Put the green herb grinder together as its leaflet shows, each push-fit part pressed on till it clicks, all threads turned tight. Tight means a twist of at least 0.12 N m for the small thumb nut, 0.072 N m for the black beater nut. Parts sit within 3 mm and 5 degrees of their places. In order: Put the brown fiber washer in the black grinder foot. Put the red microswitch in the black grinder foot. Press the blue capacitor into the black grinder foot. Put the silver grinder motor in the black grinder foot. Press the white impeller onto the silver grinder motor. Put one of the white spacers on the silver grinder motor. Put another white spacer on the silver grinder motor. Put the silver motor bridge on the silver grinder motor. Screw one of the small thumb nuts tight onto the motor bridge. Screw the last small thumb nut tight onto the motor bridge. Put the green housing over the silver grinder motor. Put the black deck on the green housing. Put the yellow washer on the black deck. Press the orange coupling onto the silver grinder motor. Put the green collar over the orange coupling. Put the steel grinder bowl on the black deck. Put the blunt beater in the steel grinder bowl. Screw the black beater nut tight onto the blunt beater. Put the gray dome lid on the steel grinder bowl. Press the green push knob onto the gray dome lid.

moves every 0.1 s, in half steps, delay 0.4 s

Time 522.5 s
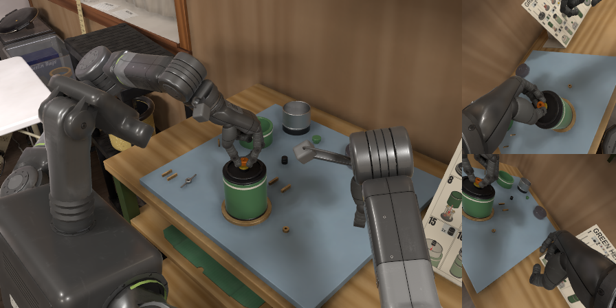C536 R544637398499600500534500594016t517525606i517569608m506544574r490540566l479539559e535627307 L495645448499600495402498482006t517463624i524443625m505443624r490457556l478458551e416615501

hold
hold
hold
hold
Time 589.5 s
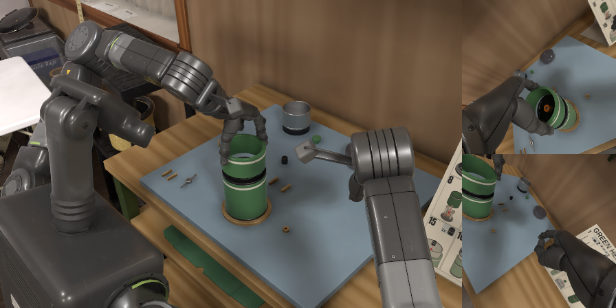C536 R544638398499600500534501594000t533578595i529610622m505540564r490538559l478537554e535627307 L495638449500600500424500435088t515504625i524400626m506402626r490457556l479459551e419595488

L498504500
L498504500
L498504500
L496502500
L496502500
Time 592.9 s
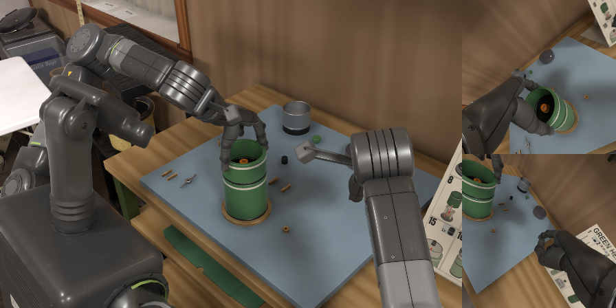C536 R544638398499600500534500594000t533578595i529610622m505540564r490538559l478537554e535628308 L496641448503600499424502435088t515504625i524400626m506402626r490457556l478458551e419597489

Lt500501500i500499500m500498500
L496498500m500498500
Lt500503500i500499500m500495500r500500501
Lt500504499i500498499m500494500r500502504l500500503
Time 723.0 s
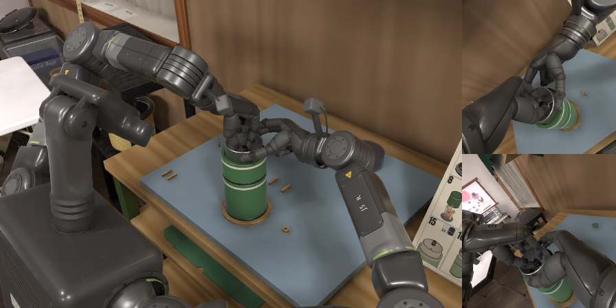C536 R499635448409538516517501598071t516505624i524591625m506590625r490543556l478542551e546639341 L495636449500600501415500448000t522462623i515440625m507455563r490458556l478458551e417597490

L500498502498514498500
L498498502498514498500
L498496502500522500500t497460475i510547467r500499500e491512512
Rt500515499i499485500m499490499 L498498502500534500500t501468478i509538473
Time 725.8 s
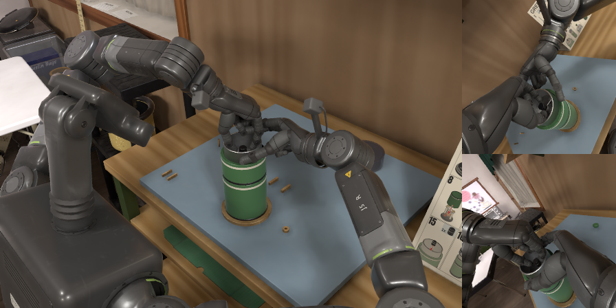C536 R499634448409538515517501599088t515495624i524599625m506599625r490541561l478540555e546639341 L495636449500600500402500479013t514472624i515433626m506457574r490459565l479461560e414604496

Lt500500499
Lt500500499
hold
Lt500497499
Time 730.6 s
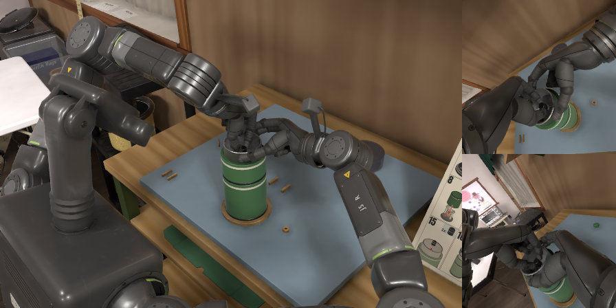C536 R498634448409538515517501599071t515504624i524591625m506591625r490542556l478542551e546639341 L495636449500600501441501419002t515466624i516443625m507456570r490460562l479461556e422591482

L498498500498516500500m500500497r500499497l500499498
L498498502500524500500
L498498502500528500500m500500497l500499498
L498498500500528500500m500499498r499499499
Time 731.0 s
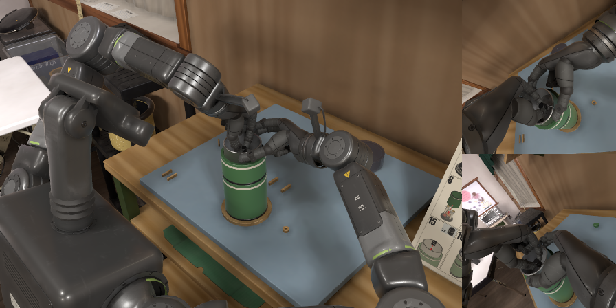C536 R498634448409538515517501599071t515504624i524591625m506591625r490542556l478542551e546639341 L495636449500600500440500420002t515466624i516442625m507456567r490460559l479460554e422591483

L498498500500526500500
Rt502525498r500501500 L498498500500524500500
L498498498500518498500t502462480m500500499r500498499
L498498498500512498500
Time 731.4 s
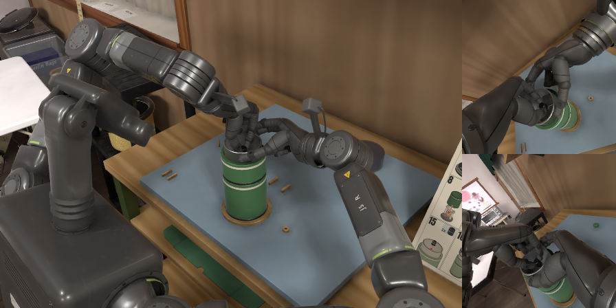C536 R498634448409538516517501599071t515504624i523591625m506591625r490542556l478542551e546639341 L495636449500600500427500432002t517466624i516443625m507456564r490459557l478459551e419594487

L498498498500508500500
L498498498498508500500
L498498498498510500500
L498498498500510500500t500462480
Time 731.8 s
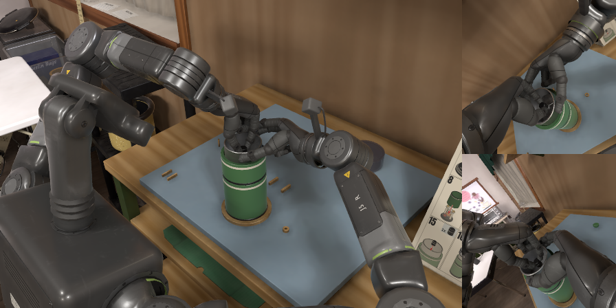C536 R498634448409538516517501599071t515504624i523591625m506590625r490543556l478542551e546639341 L495636449500600501419501442002t519466624i516442625m507455563r490457556l478458551e418597489

L500498498500510500500
L500498498500510500500e494502504
L498498498498510500500
L498498498500508500500
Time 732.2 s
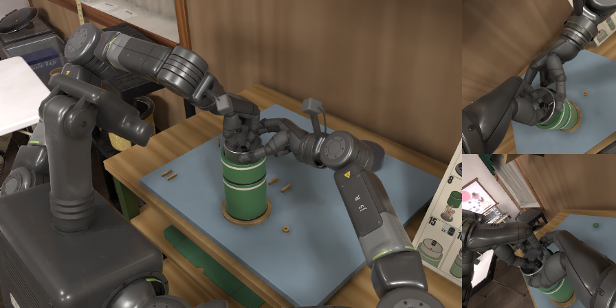C536 R498634448409538516517501599071t515504624i523590625m506590625r490543556l478542551e546639341 L495636449500600500416500446002t519466624i516443625m507455563r490457556l478458551e417598490

L500498498500508500500
L500498496500510500500t499462480
L500498498498510500500
L498498498498510500500
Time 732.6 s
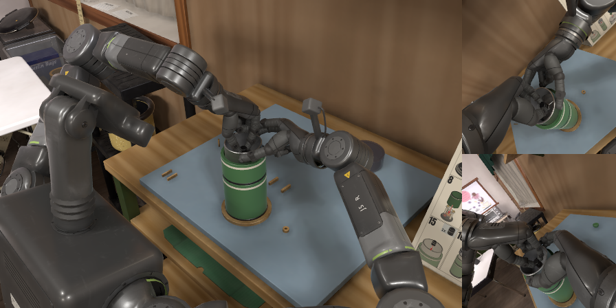C536 R498634448409538516517501599071t515504624i523590625m506590625r490543556l478542551e546639341 L495636449500600500412500452002t519466624i516443625m507455562r490457556l478458551e416599492

L498498496500510500500
R498498500500500500500 L498498500500500500500
hold
hold
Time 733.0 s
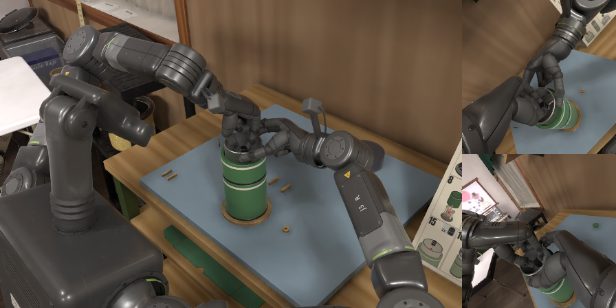C536 R498634448409538516517501598071t515504624i523590625m506590625r490543556l478542551e546639341 L495636449500600500410500457002t519466624i516443625m507455562r490457556l478458551e415599492

Lt498463480i508538476
hold
Lt499462479i508539475
Ri500491500m499494499 L496498492500506500500t511475484i507531477
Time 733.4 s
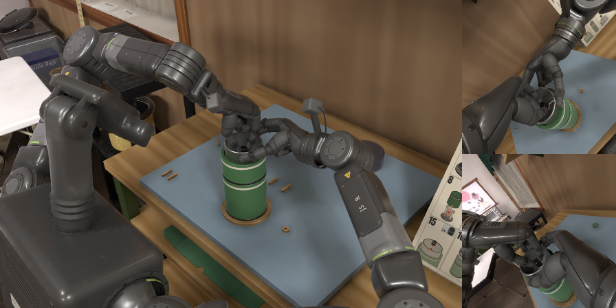C536 R498634448409538516518501598071t515504624i523590625m506590625r490543556l478542551e546639341 L495636449500600500409500458002t518466624i516443625m507455562r490457556l478458551e415600493

L494496490500512500500t511483489i506527479
L494496490498516500500t511481489i507529479
Lt511481488
Lt511480487i507529478
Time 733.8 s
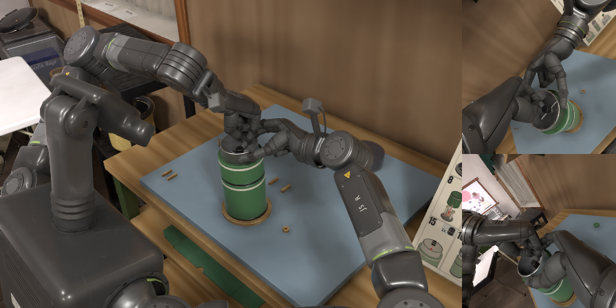C536 R498634447409538515517501599069t516502624i523586625m507586625r490543556l478542551e546639341 L496636451500600501409500459000t509444614i518455620m507455562r490457556l478458551e415600493

Rt501529498i500494500m499497500 Lt511478487i507529478
R498498498500500500500 L498498498500500500500
Lt510479487i507529477
Rt500527498i500492500m499495500 L496498498i508528477
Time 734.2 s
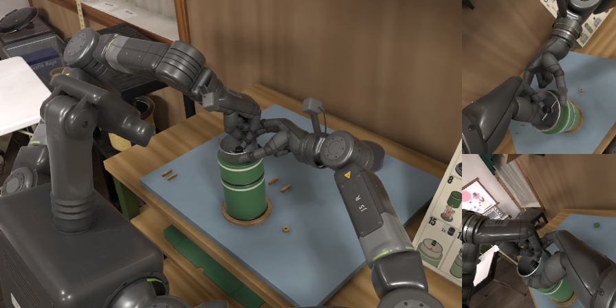C536 R498634447409538515517501599068t516502624i523586625m507585625r490543556l478542551e546639341 L496636451501600501407501464000t509445615i518456621m507455562r490457556l478458551e414602494

R496498502t500525498i500490501 Li508527477
Lt510480487
L498498500500500500500
Ri500489500 Lt510479486
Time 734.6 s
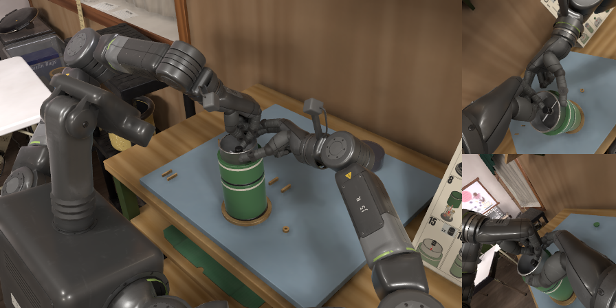C536 R498634447408537515516501599067t516505625i523588625m507587625r490543556l478542551e546639341 L496636451501600501407501464000t509445616i519458620m507455562r490457556l478458551e414602494

Rt500524498 Li507526479
Lt511479486i507526479
L496498500500500500500
Lt511478485i506527479
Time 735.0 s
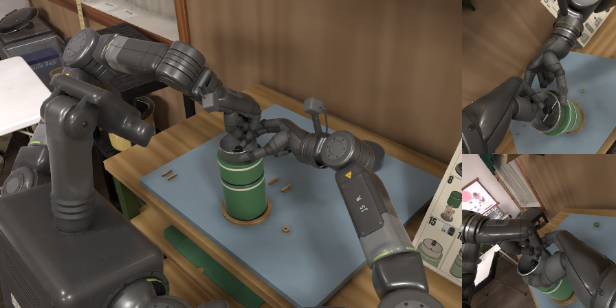C536 R498634447408537515516501599067t516505625i523588625m507587625r490543556l478542551e546639341 L496636451501600502406502465000t509445616i519459619m507455562r490457556l478458551e414602495

Rt499524498i501489500 Lt510479486i507526479
Li507526478
Lt510479487i508525478
Rt500513500i500494501m499496500 Lt505489495i505514488
Rt500501500i500499500m500499500 Lt498501502i502499498
Rt500499500i500501500m500501500 Lt498503502i502497498
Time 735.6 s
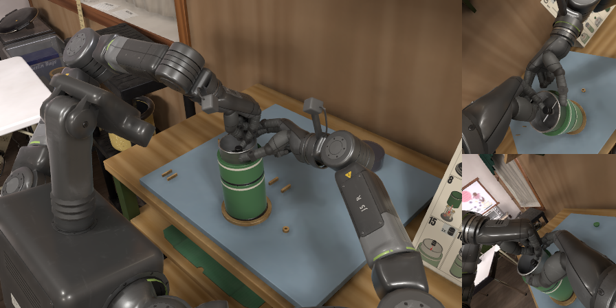C536 R498634447408537515516501599067t516506625i523589625m507587625r490543556l478542551e546639341 L496636452502600503406503465000t509445616i519459620m507455562r490457556l478458551e414602495

R494498500t501499500i500501500m500502500 Lt499504501i502497498
Rt501499500i500502500m500502500 Lt499503501i500498499m500500499
Rt501499500i500502500m500502500 Lt499503501i499500499
Rt501495500i500506500m500507500r500499502l500499502 Lt502512504i497493502m500500502r500501502l500501502
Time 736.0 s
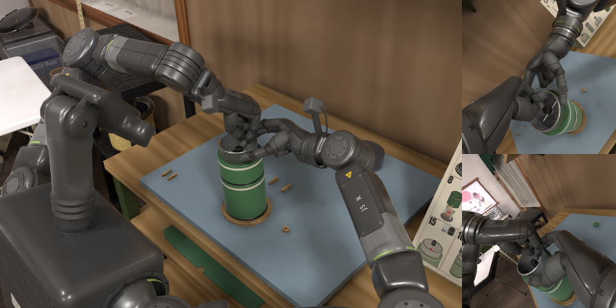C536 R498634447408537515516501599068t515505625i523589625m507587626r490543556l478542551e546639341 L496636452502600503406503465000t508446617i519457619m507455562r490457556l478458551e414602495

Rt500494500i501507500m500508500r500500504l500499503 Lt504516505i495487504m500502508r500502506l500501503
Rt500497500i501504500r500499505l501497504 Lt505516505i494484504m500503509r500501504l501503504
Rt499500500m499501500r500499503l501499505 Lt504511503i495486504m500501505r500503504l501501505
Ri500498500m499498500r500497504 Lt503507502i495489503m499500504r500502504
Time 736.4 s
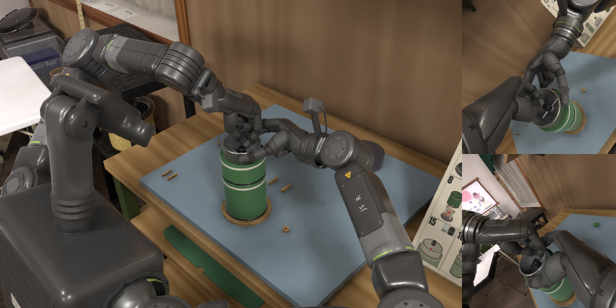C536 R498634447409538515517501599075t515502624i523592625m507591625r490543556l478542551e546639341 L496636452502600503406503465000t506450619i521451620m507455562r490457556l478458551e414602495

Rr500498503l500500503 Lt503504501i496492502m499500505l500500503
Rm500497500r500499503 Lt502503500m499499505r500500502
Ri500498501 Lt502503500i496495500m500499502r500500502l500500501
Rm500497500r500500502l500500501 Lt501504500i496496500m500498501r500499501l500500501
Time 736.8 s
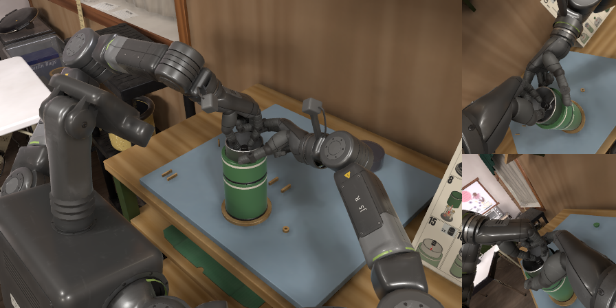C536 R498634447409538515517501599087t515497624i524599625m507599625r490542561l479539556e546639341 L496636451501600502406502465006t511468624i515436624m507458570r490459561l479461556e414602495

Ri501497501m500497500 Lt501505500r500499501
Ri501496501m500497500 Li497497500m500498502
Rm500497500
Ri500496501 Lt500506500
hold
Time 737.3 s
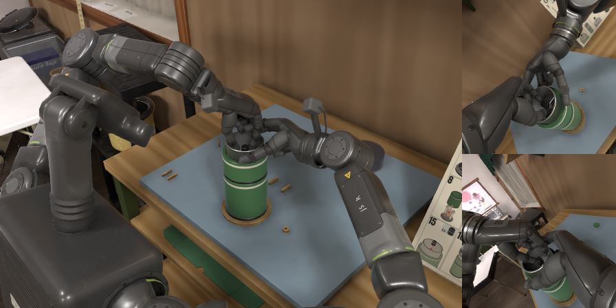C536 R498634447409537515517501599085t515497624i524599625m506597625r490540566l478539559e546639341 L496636451501600502406502465009t516469624i515434626m506457573r490460565l478461559e414602495

Ri500495501 Li497496500
Lt499506501m500498502
hold
Ri500495501
Rm500499500
Rt500502500i500495500 Lt499502501i498497500m500499501
Rt500505500i500494500 L498498496498496502500t500495499i501506498m500500499
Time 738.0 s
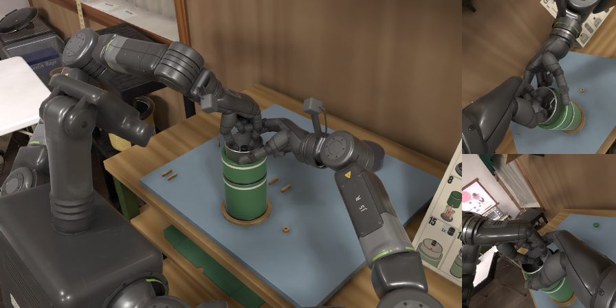C536 R498634448409537515517501599084t515497624i524598625m506595625r490540566l478539560e546639341 L496636451502600503406503465010t516471624i515436625m506456574r490460566l478461559e414602495

Rt500505500i500494500m501500500 L496498490496490502500t501486496i503514495m500500497r500500497l501500498
Rt500505500i500493500m501500500 L497498488496480502500t502478492i504521492m500500497
Rt500505500i500499500m500501500 L497498488498472502500t502482494m500500497r500500497l501499497
Rt500504500i500498500m499498500 L496498490498464502500i502515494m500500497r500500497
Rt501514501i500494501m499493500r500501498l501500498 L496498492498458500500t503486496i501513495m500500497r500500497l501500498
Rt501523500i499489501m500489500r500500497l501500497 L496500494498456500500t505491497i501510497m500500497r500500497l500500498
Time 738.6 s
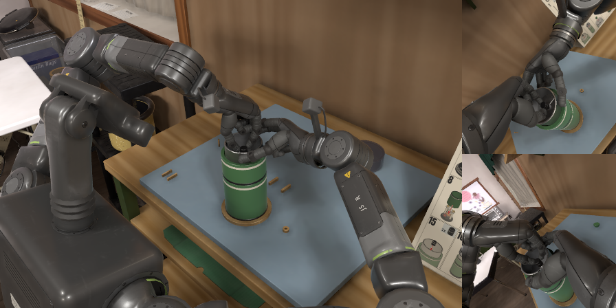C536 R498634447409537515517501599077t515502624i524593625m507595625r490540566l478539560e546639341 L495636450501600501408501461002t515466623i517443623m506456572r490460564l479461558e415601494

Rt502525499i499488501m500490500r500500497 L496500496500456500500t506496499i501506499m500500497r500500497l500500498
Rt502526498i499487500m500490499r500500497l501500497 L498502496500458502500t506499500i500503499m500500497l500500498e522474465
Rm500491499r500500497 L498500496500458502500t506501501i500501500m500500497r500499498l500499498
Rr500500497l500500498 L498500496498472500500t506502501i500499500m500499498
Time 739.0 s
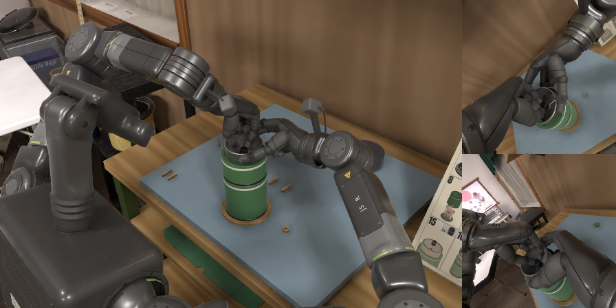C536 R498634447409538515516501599072t515503625i524590626m506591625r490540564l479539558e546639341 L495636449500600500424500435000t511464622i516443624m507456568r490460560l479460555e419596488

Rr500500497l500500498 L498500496500486500500t504502501m500500501r499498500l500499500
L498500498500496500500t502502500i500499500m500500502r499499502l500500501
Rt501524498i499486500m500490499r499501498l500501498 Lt500502500m500501503r500500503l500501502
Lt498501500m500500503l501501502
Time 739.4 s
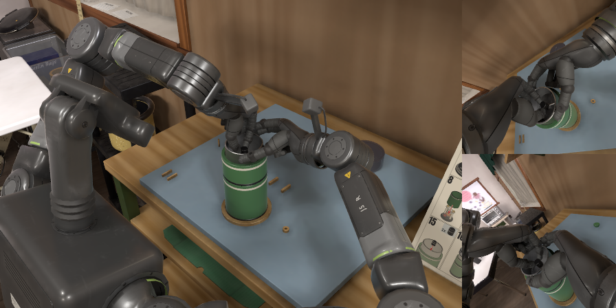C536 R498634447409538515516501599071t515504625i524590626m506591625r491540561l479539555e546639341 L495636449499600500442499419003t514466623i516442624m507456564r490459558l479459553e422592483

Lt498501501i499498501m500499505r500500504l500501504
Rr500501498l500501499 Li500497501m500499505r500500504
Li500498500l500500503
Lm499500502r500500502
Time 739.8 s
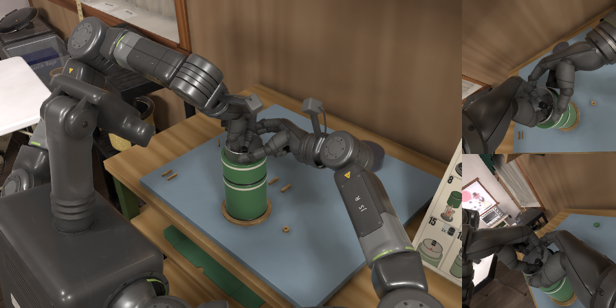C536 R498634447409538515517501599071t515505624i524591626m506591625r490540558l479540552e546639341 L495637448500600499444499417007t516469624i516439625m507456567r490459560l478460554e423591482

Rr500502499l500501499 Lm499500502r500500502l501500501
R496498500
R496498502 L498498502m500501501r500501501l500501501
R494498502 L500498502m500501501
hold
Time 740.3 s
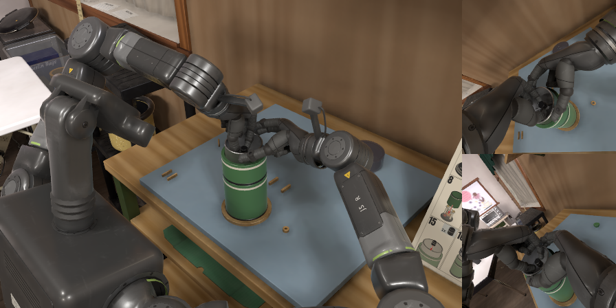C536 R498634447409538515517501599071t515505624i524591625m506591625r490542556l478542551e546639341 L495637448500600499444499417009t515470625i516436625m506456573r490459565l479460559e423591482

hold
hold
hold
hold
hold
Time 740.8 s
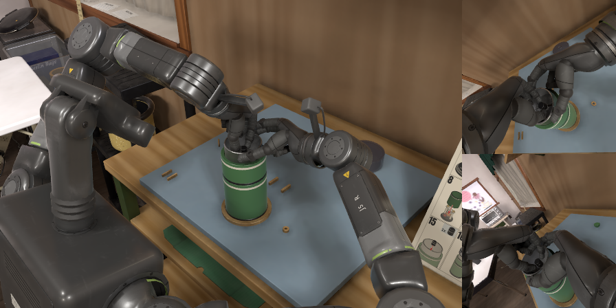C536 R498634448409538515517501599071t515505624i524591625m506591625r490543556l478542551e546639341 L495637448500600499444499417008t515470625i516436625m506457574r490460566l478461559e423591482

hold
hold
R494496502
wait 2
Li499500500
hold
Lt500495499i500502500
L496500502t500494499i500504500
Lt500494500i501504500
Lt500501500i501505500
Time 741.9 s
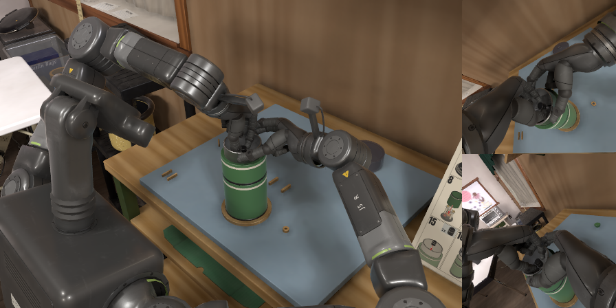C536 R497634448409538515517501599071t514505624i524591625m506591625r490543556l478542551e546639342 L495637448500600499444499417008t515470625i515437625m506457574r490460566l478461559e423591482

Lt501491497i502509497
Lt503475490i504523490m500500497r500500497l501499498
Lt505462480i507534480
Lt505464482i505532482m500500497r500500497l501499497
Lt503470486i502526486m500500497r500500497
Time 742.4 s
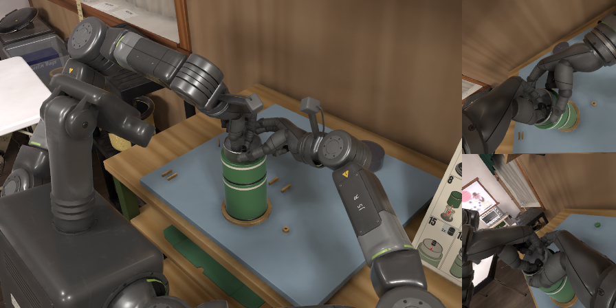C536 R497634448409538515517501599071t514505624i523591625m506591625r490543556l478542551e546639342 L495637449500600499444499417005t515468625i516440626m506457574r490460566l478461559e423591482

Lt505467484i505530484m500500497r500500497l501500498
Lt506463481i506533481m500500497r500500497l500500498
Lt506462479i506535479m500500497r500500497l500500498
L496498504500502500500m500500497l500500498
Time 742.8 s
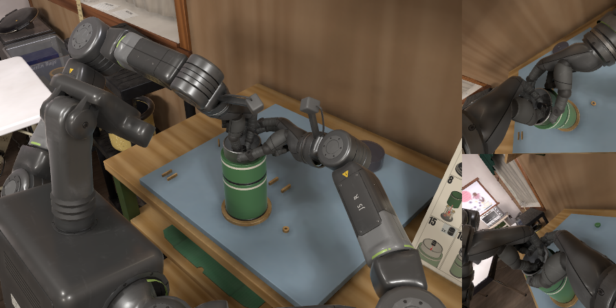C536 R497634448409538515517501599071t514505624i524591625m506591625r490543556l478542551e546639342 L495637448500600499444499417001t515465624i517442625m506457570r490460562l479460556e423592482

L496498504500512500500m500500497r500499498l500499498
L496496504500520500500l500499498
L496498504500526498500m500499498r499499498
L496498502500528498500
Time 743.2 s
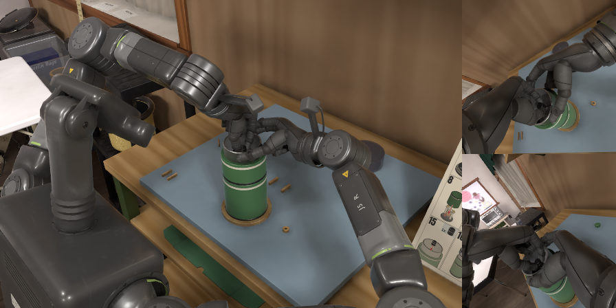C536 R497634448409538515517501599071t514505624i524591625m506591625r490543556l478542551e546639342 L495637448499600499444499417000t515465624i517442625m506457566r490460559l479460554e423592482

L498498502500528498500m500499499r500499499l500499499
R498498498 L498498502502528500500
L498496502502528500500
L498496502500528498500t502463480r499498499
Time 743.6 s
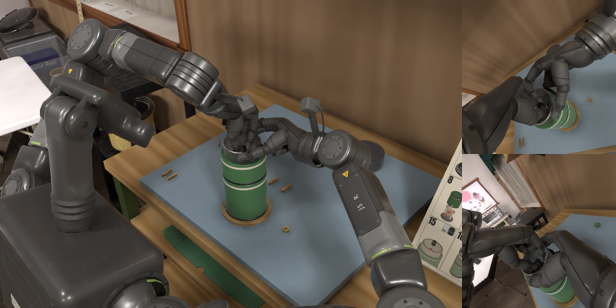C536 R497634448409538515517501599071t514505624i524591625m506591625r490543556l478542551e546639342 L495637448500600499431499428001t517464624i517442625m506456563r490459557l478459552e420594486

L498498502500528498500
R496498500 L498498502500528498500
L498498500500528500500e485514517
L498498500500528500500
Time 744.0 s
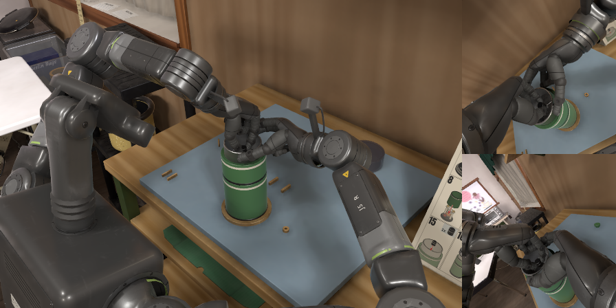C536 R497634448409538515517501599071t514505624i524591625m506591625r490543556l478542551e546639341 L495637449499600499419499442001t520464624i516442625m506455563r490458556l478458551e418597490

L498496500500528498500
L498498500500526498500t497463480
hold
L498498498500506500500
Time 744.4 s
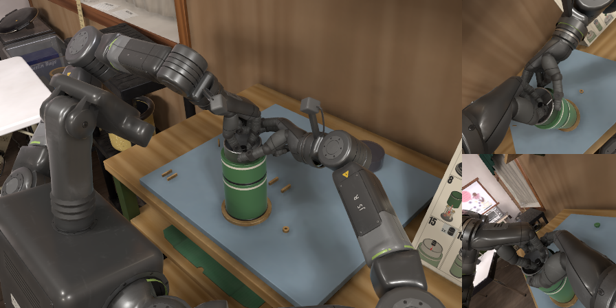C536 R497634448409538515517501599071t514505624i524591625m506591625r490543556l478542551e546639341 L495637449499600499410499456001t521464624i516442625m506455563r490457556l478458551e416600492

Lt494464480
hold
Lt496465482i507534480
Lt496482494i503518493
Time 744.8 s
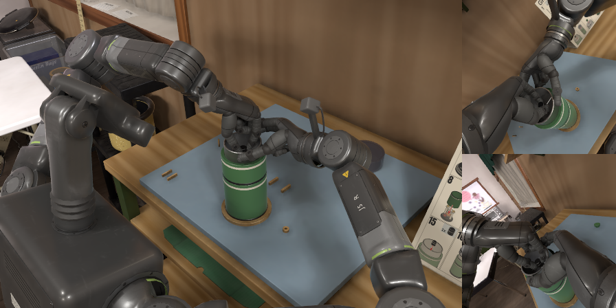C536 R497634448409538515517501599071t515505624i524591625m506591625r490543556l478542551e546639341 L495637449500600499405499469000t523464623i516442625m506455563r490457556l478458551e415603495

Lt500501500i500500501
Li500499500
L498498500t500501499i500499499
Lt500501499i500499499
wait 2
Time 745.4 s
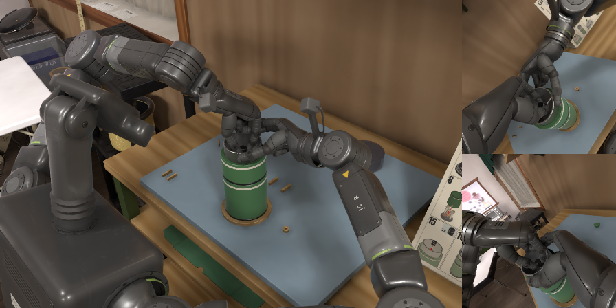C536 R497634448409538515517501599071t514505624i524591625m506591625r490543556l478542551e546639341 L495637449499600499405499469002t523465624i516441625m506455563r490457556l478458551e415603495

Lt492497500i500503499m500501511r501503510l501503508
Lt493490498i502510497m500501508r501503508l501502506
Lt496482494i503517494m500500503r500501503l501501502
Lt498486496i502513496m500500497r500500497l501499498
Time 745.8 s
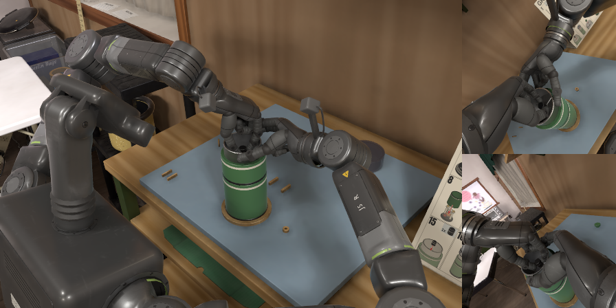C536 R497634448409538515517501599071t514505624i524591625m506591625r490543556l478542551e546639342 L495637449499600499405499469006t523468623i516439625m506455563r490457556l478458551e415603495

Lt499485495i502513495m500500497
Lt499486495m500500497r500500497l500500498
Lt499488496i502510497m500500497l500500498
Lt499491497i501507498m500500497r500499497l500500498
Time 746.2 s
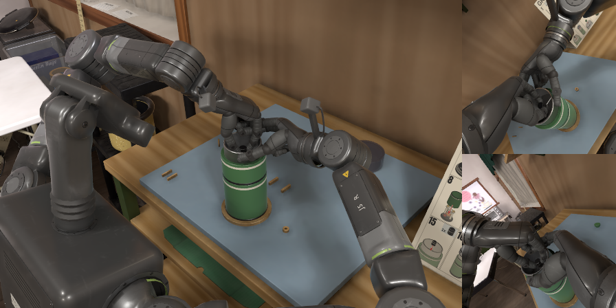C536 R497634448409538515517501599071t514505624i524591625m506591625r490543556l478542551e546639342 L495637449500600499405499469003t519466624i516441624m506456570r490459562l479460556e415603495

Rt501517500i500490500m500493500 Lt499494498i500505498r500499499
Rt500505500i500497500m500498500 Lt500498499i500502499m500500501r500500501l500500501
Rt500499500i500501500m500501500 Lt500501500i500500499m500500502
Rt500499500i500501500m500501500
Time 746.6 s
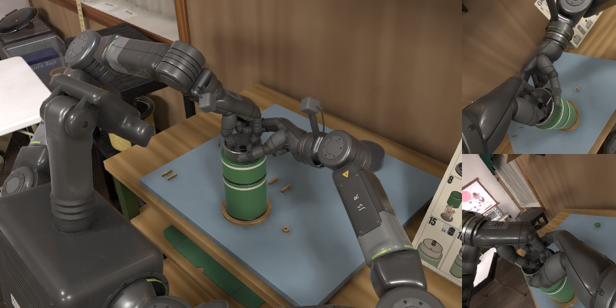C536 R497634448409538515517501599071t514505624i524591625m506591625r490543556l478542551e546639342 L495637449499600499405499469003t519466624i517441624m506456566r490460558l479460553e415603495

Rt500498500i500502500m500502500
Rt500498500i500502500m500502500
Rt500493500i500506500m500506500r500499502l500499501 Li500500501
Rt501489500i500509500m500510500r500498504l500498504
Rt501490499i500508499m500509500r500499503l501497504 Lt499499500i500501500
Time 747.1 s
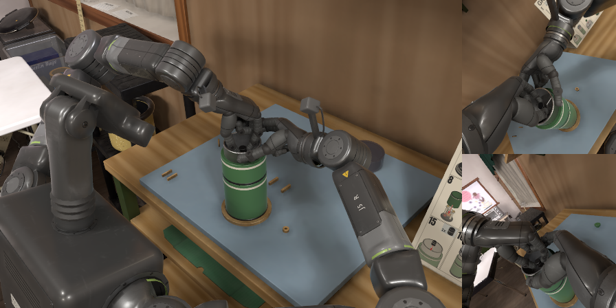C536 R497634448409538515517501599076t514502624i524593625m506593625r490543556l478542551e546639342 L495637449499600499405499469006t520468624i516440624m507456567r491459559l478460554e415603495

Rr500499506l501499505 Lt499498500
Ri500501500m500501500
Rl500500503
Rr500500502
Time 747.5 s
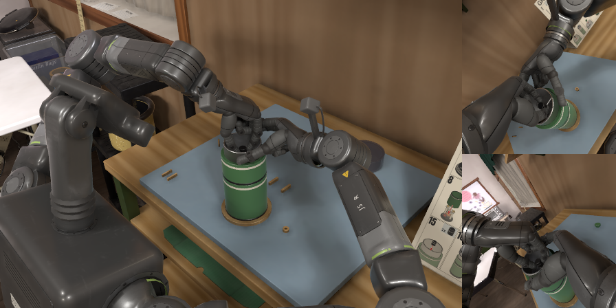C536 R497634448409538515517501599094t515493624i524602625m506602625r490541559l478540553e546639341 L495637449499600499405499469006t520468624i516439625m507456567r491459559l478460554e415603495

Rr500500502l500500502 Lt499498499
hold
Rr500500501
R500496500 L498492500
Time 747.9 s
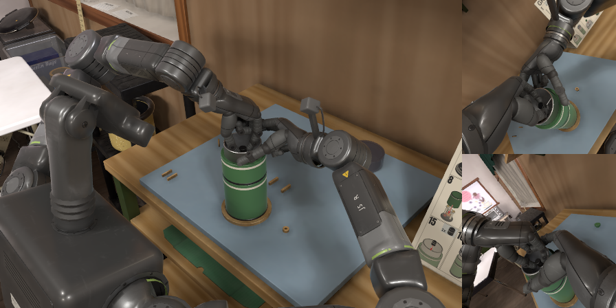C536 R497634448409538515517501599096t515490623i524604625m506604625r490541564l478539558e546639341 L495637449499600499405499469005t519468624i516439624m507456567r491459559l478460554e415603495

R506494498 L498474500i501502499
R516488497 L498456498
R530484493 L496446498t500498499
R538480492 L496450498t499502501i499499501m500500502r500500502l500500502
R542480492 L498468500t498503501i499497501m500499504r500500504
R538480494 Li499496501
